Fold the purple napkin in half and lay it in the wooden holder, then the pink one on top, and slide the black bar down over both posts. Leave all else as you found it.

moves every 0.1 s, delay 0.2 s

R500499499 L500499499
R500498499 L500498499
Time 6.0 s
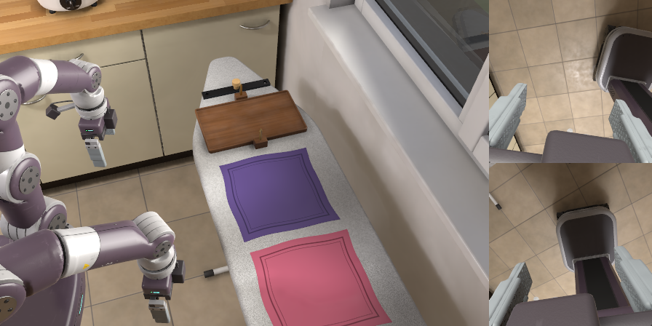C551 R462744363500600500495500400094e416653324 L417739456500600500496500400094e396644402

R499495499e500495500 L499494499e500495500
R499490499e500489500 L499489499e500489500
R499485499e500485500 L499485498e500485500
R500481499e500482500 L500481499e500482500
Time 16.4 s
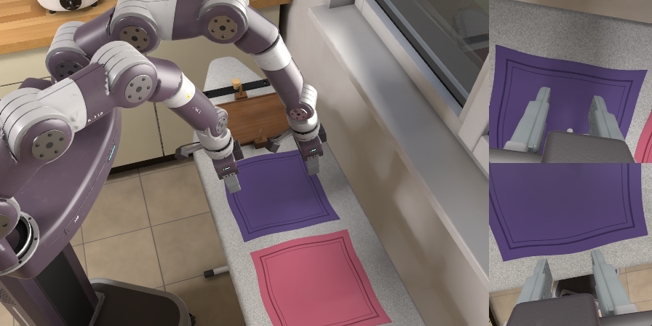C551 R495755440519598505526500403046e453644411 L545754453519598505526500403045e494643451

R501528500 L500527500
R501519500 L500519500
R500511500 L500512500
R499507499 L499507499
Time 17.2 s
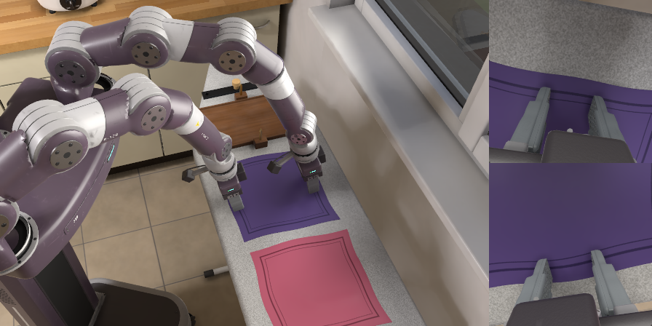C551 R497771441519598505527500404046e456657412 L546770454519598505526500404045e497657452

L498504500500500500492
R499505499500500500492 L498504500
L498504500500500500492
R499504498500500500492
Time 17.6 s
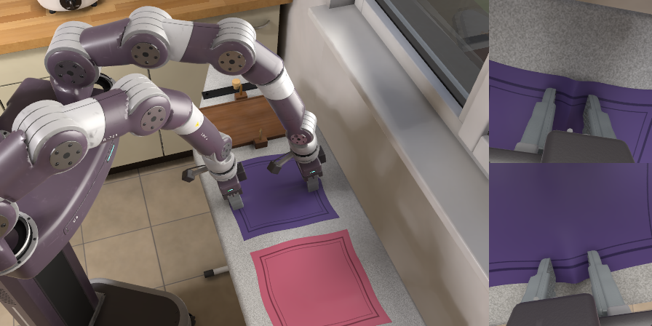C551 R497771441519598506527500404031e456657412 L547770454519598505526500404033e497657452

L498504500500500500492
R499505498499501500492
L498504499500500501492
R499505498500500500493
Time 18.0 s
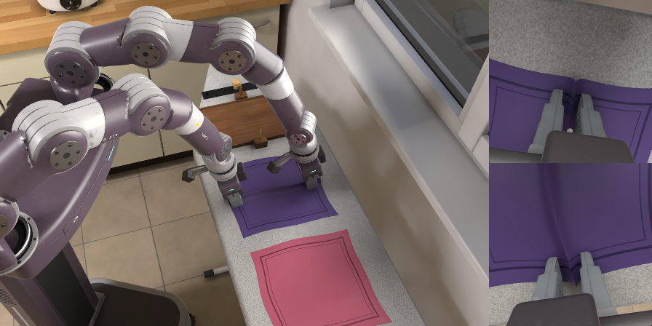C551 R497771441519598506527500404017e456657412 L546770454520598505526500404019e497657452

L498504499500500500496
R498505498500500500496
L498504500500500500497
R498505499500500500497
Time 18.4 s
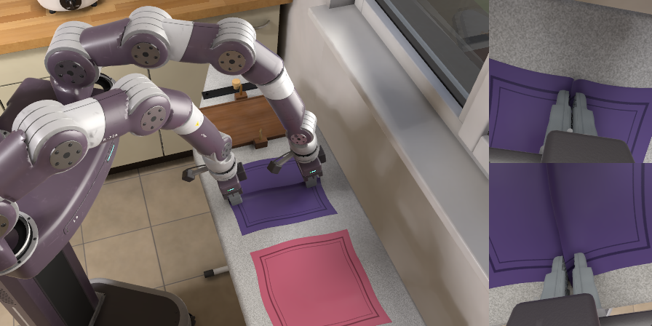C551 R497771441520598505526500404005e456657412 L547770454520598505526500404006e497657452

hold
hold
L498504499500500501497
hold
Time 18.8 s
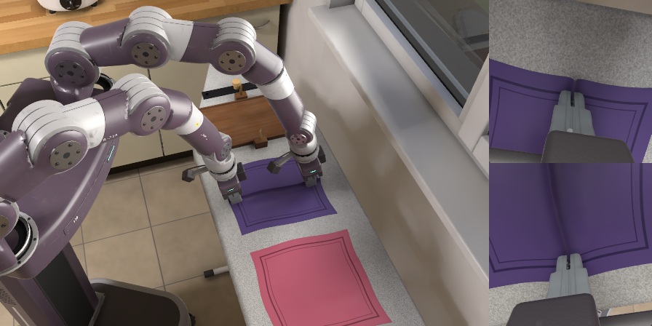C551 R497771441520598506526500404002e456657412 L547770454520598505526500403002e497657452

hold
R498494498 L498494500
R498483498 L498483500
R499469500 L499469499
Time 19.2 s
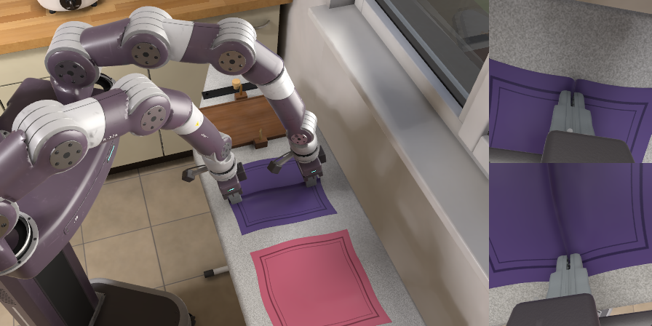C551 R496771441520598505526500404002e455656412 L546770454519598505526500403002e497656452

R498461499 L498460498
R497455499 L498454499
R497453499 L497452499500500500500
R494453500499500501500 L494452501
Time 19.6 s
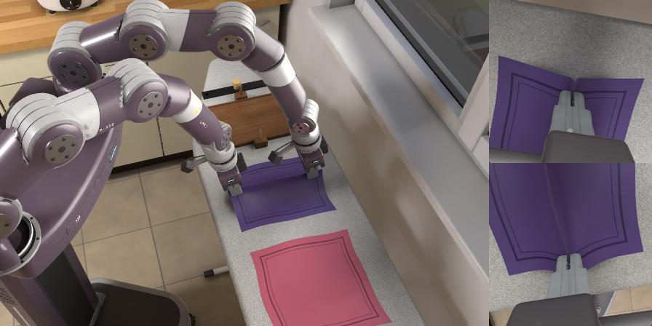C551 R497757440520598506526500404002e453642410 L546756454519598505526500404002e494642452

R490454501 L490454502500499501500
R483454502499499501500 L484454504
R478455502 L479455505500499500500
R479463502500499500500 L478463504
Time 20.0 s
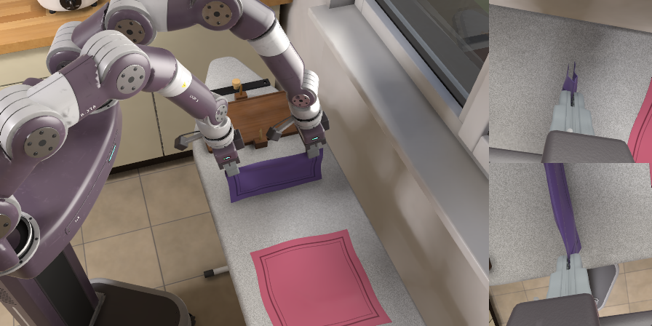C551 R494737441520598506527500404002e447625407 L543736455520598505527500404002e486624453

R483474501 L483473503500499501500
R491486501 L491486502
R497496500 L498496500
hold
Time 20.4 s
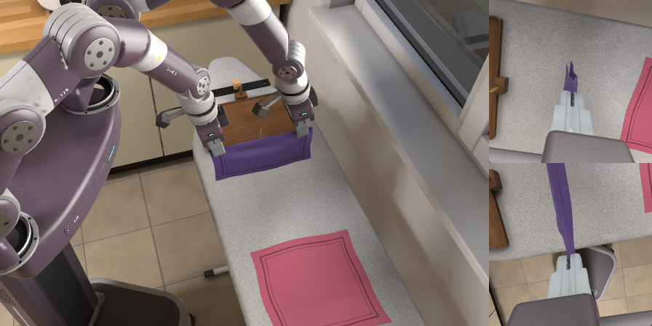C551 R486722442520598506528500404002e440616405 L535722456520598505528499404002e479613454

hold
hold
hold
B499504500
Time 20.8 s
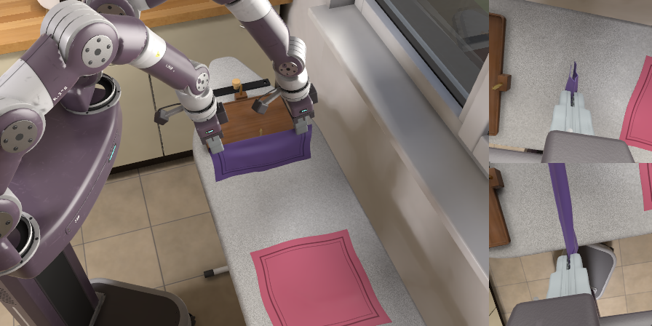C551 R486722442519598506528500404002e440616405 L536722457519598505528500404002e479613454

B495512500
B491522500
B487532500
B484542500
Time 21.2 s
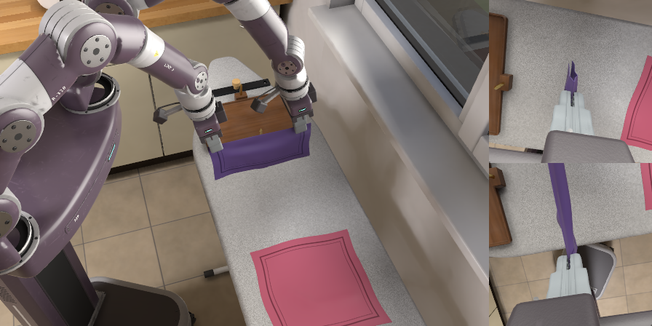C551 R486722445519598506528501404002e439616410 L535721459519598506528500404002e478613459

B481549500
B479554500
B477557500
B477559500
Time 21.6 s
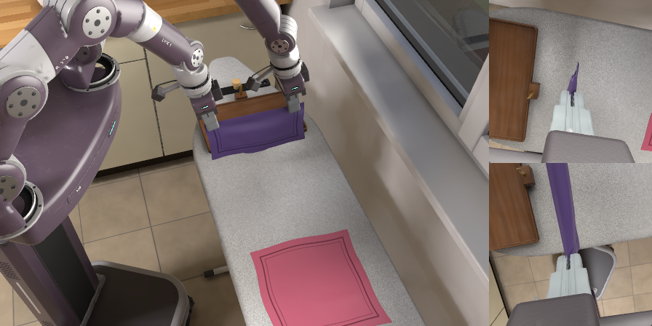C551 R482722467520598506528500404002e436616433 L532721481519598505528500404002e475613481

B477558500
B478556500
B480552500
B482545501
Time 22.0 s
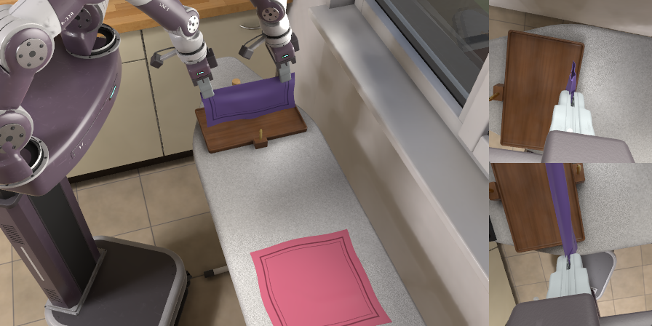C551 R479722494520598506528500404002e432616460 L528722509519598505528499404002e471613509

B485537501
B489527500
B493517500
L499499497
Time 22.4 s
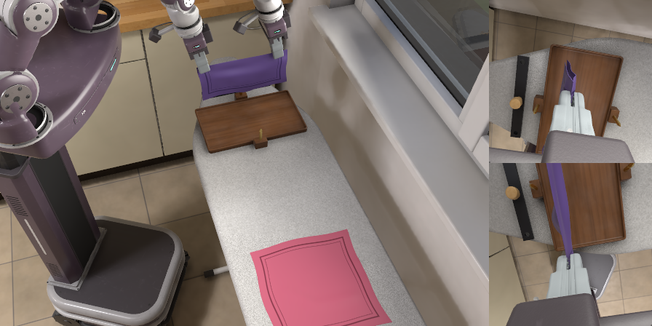C551 R476722515520598505528500404002e429616478 L525722529519598505528499404002e468613526

hold
hold
hold
hold
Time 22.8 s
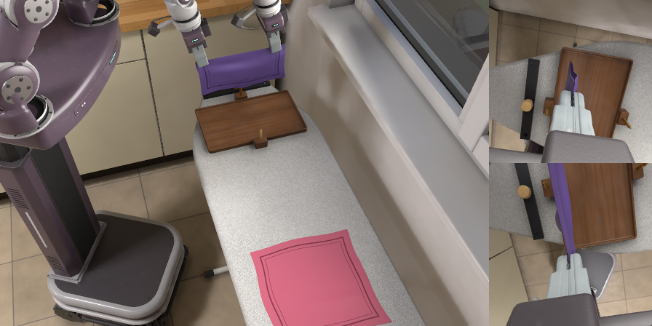C551 R475722517520598506528500404002e429616479 L524722531519598505528500404002e468613528

hold
hold
hold
hold
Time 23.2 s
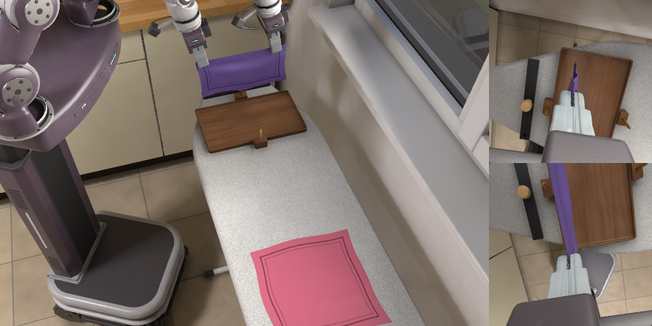C551 R475722517520598505528500404002e429616480 L524722532519598505528499404002e468613529

L499499499
hold
hold
R501513501 L501512501
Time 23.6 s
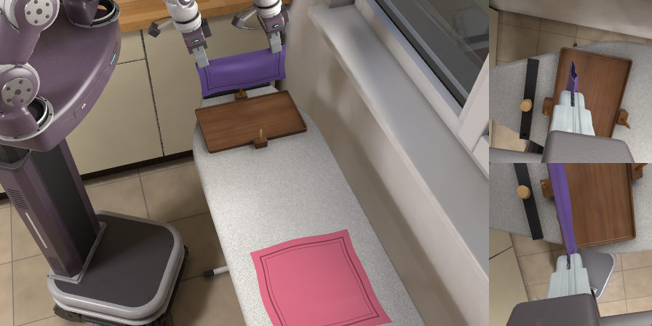C551 R475722517520598506528500404002e429616480 L525722531519598505528500404002e468613529

R503527502 L503527501
R503535501 L504535500
R502536498 L502535498501500499500
R501534493502499500500 L501532493502500499500
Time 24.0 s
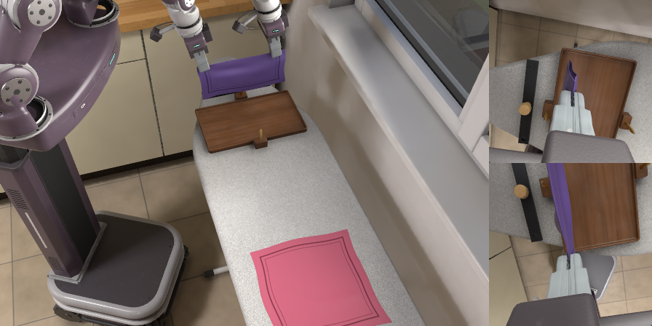C551 R476730518519598505528500404002e433623483 L526730532518598505528500404002e473621529

R501530487504499501500 L501528487503500500500
R503525481506500502500 L503524482506500501500
R504523478508500502500 L505522478508500502500
R505521477509500502500 L506520477508500502500
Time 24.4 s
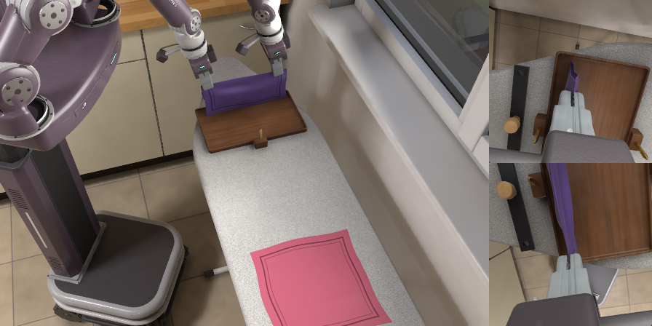C551 R478745514518598509529504404002e439632482 L527744529518598509528504404002e478632524

R506520475509500502500 L506519476508500501500
R506518475508500502500 L506518476508500501500
R505516477508500502500 L505517477508500502500
R504515479508500502500 L504516479508500502500
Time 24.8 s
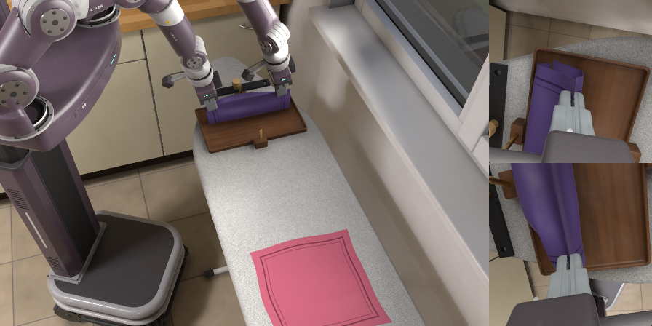C551 R481755504514597522528517405002e444639472 L530754519514597522528517406002e481644513

R504515481507500502500 L504514481507500501500
R504513483506500502500 L504512484506501501500
R503511486506500501500 L503511486505501501500
R502509490505500501500 L501509490504500501500
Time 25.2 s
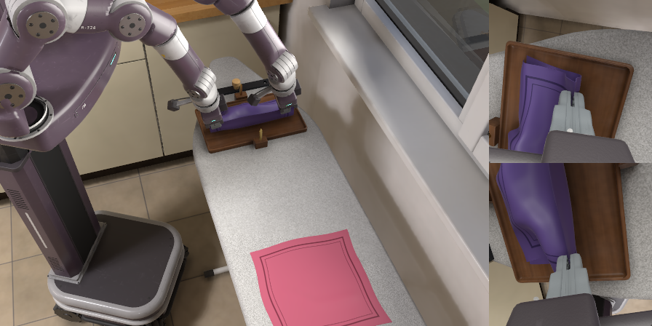C551 R483762495511594532527528408002e444649461 L533761510511594533528529408002e482657504

R501506493 L500506494503500500500
R499502496501500500500 L500502497
hold
L499499500500500500500
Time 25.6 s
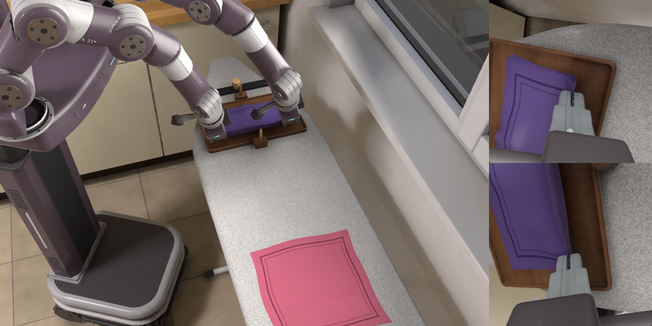C551 R484766491509592538526534410002e444653457 L534765506510592538527534410002e481664501

hold
hold
hold
hold
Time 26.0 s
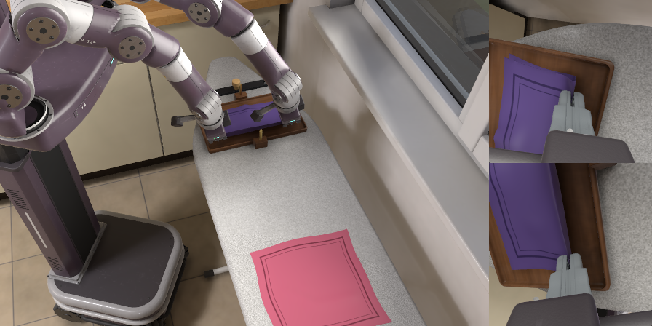C551 R484765491510592538527534410002e444653457 L534765506510592538527534410002e481664501

hold
hold
hold
R499499500500500500514 L499499500500500500514
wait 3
R500496497 L499495498
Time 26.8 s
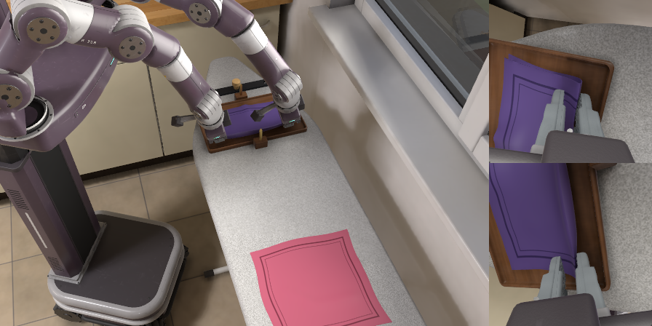C551 R484765491510592538526534410016e444653457 L534765506510592538527534410016e481664501

R501489493 L501488494
R501478489498500499500 L502477489498500499500
R501466487494500498500 L502465487495500498500
R506461487489499497510 L505460489490499497510
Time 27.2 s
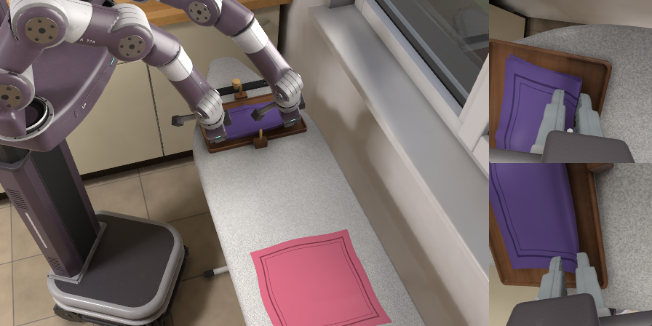C551 R485762489510592537527534410016e444648456 L535762504510592537527534410016e481660500

R513464490483498496500 L513463493484498496500
R523472493482497495525 L522472498482497495525
R532483494484495495500 L529483502483495495500
R527493495488496496500 L525492503488496496500
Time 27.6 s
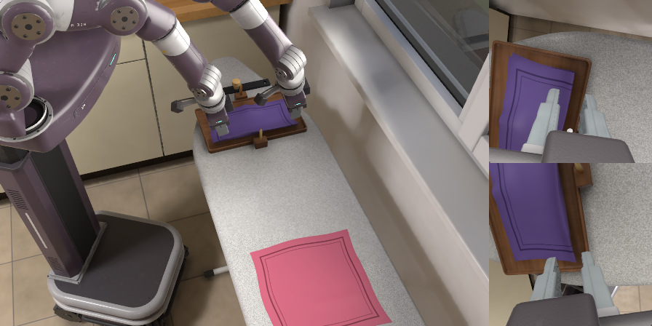C551 R490746484515597520530515406040e446631460 L539746500515597520530515406041e480645506

R513497496
R501498498498500499500 L501497499
hold
R498499499 L498498499
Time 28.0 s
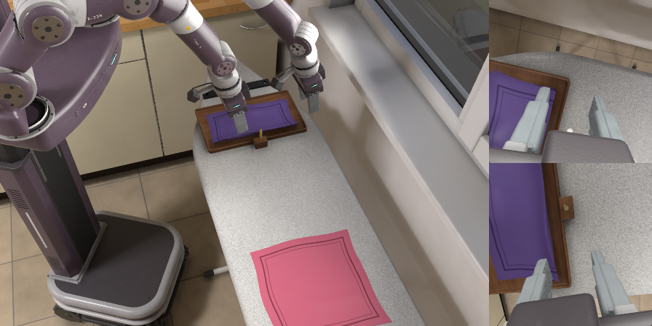C551 R499744483518598508535501406046e448632462 L548743501518598507534500406046e482646510

B501498500
B504492499
B508483497
B512475496
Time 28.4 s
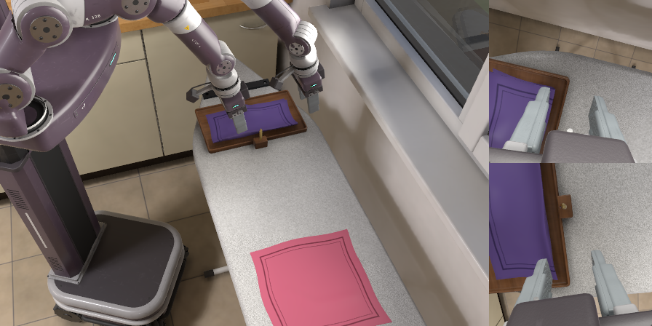C551 R499743482518598507535500406046e449632461 L547743500519598507534500406046e482646508

B516467495
B520459493
B522453492
B525448492
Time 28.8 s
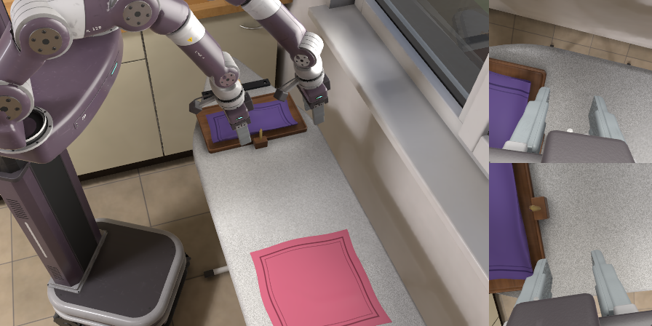C551 R502744467519598507533500406046e452632444 L551743484519598507533500406046e486646491

B527444491
B528441490
B528440490
B529440490
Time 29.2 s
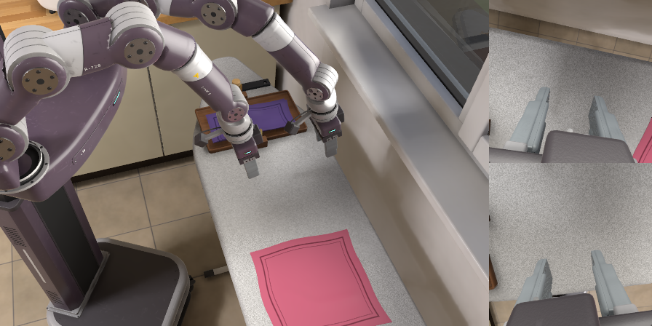C551 R507744438519598506531500405046e456632416 L556743454519598506530500405046e492646461

B528441491
B527443491
B525448491
B522453492
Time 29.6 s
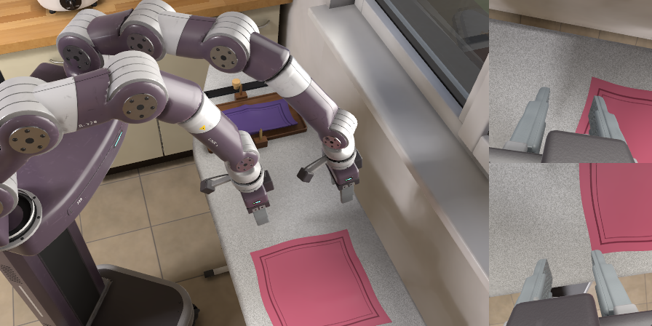C551 R511744405519598506528500404046e460632385 L561743419519598506528501404046e497646430

B519459494
B516466495
B513474496
B509482497
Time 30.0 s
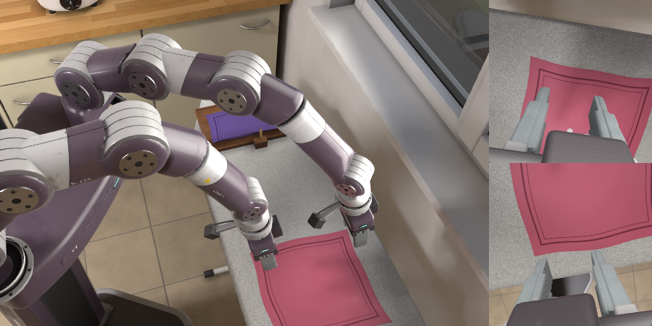C551 R514744380519598506526501403046e462632363 L564743393519598506525501403046e500645407

B504491498
hold
hold
hold
